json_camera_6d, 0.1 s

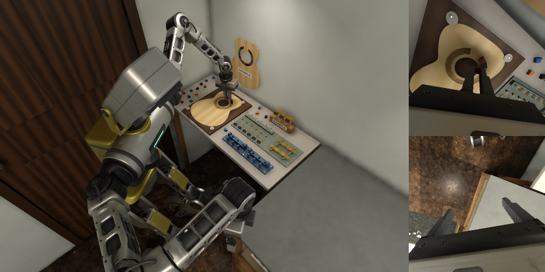R 94 267 723, 8 65 76, 31 -74 60, 110. L 128 -212 1357, 14 66 74, 85 31 -44, 13. Base. Camera 950, -8 -65 -76
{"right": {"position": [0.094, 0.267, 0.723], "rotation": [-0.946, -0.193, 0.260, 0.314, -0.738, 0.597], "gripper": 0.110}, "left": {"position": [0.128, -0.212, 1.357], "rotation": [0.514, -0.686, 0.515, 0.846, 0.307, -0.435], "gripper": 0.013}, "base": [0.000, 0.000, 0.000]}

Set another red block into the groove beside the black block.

{"right": {"position": [0.093, 0.267, 0.723], "rotation": [-0.946, -0.193, 0.259, 0.314, -0.739, 0.596], "gripper": 0.110}, "left": {"position": [0.142, -0.192, 1.350], "rotation": [0.407, -0.716, 0.567, 0.901, 0.210, -0.380], "gripper": 0.000}, "base": [0.000, 0.000, 0.000]}
